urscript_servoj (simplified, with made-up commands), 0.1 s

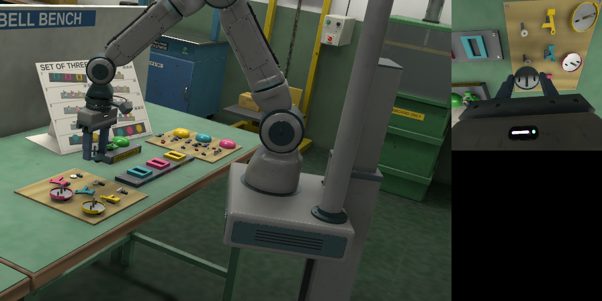R joints 5 28 10 110 -7 42 31, 532 26 88, 0 0 -100, 38 93 0, 54. Torso joints 483. Base. Camera 225 1330 595, -2 -95 -32, -99 -3 15
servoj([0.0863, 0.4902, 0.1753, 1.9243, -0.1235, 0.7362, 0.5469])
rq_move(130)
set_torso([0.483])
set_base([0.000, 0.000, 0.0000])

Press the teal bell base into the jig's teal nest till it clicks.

servoj([0.1749, 0.4029, 0.1730, 2.0739, -0.1029, 0.6740, 0.4614])
rq_move(151)
